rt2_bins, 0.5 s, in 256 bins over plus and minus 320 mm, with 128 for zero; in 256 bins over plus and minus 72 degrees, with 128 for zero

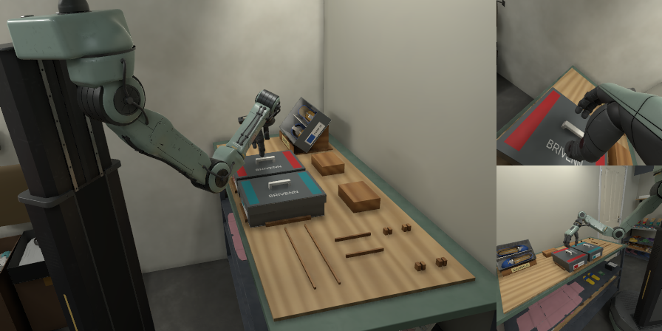R 138 664 178, -1 6 -100, -57 82 6, 61, tips 19 16 148, 31 96 150, 9 95 150, -13 48 80. Base. Camera 732 -659 767, -40 82 -41, 91 41 -7

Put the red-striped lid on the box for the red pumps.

0 122 99 155 128 128 128 121 128 128 128 128 128 128 128 128 128 128 128 128 128 128 128
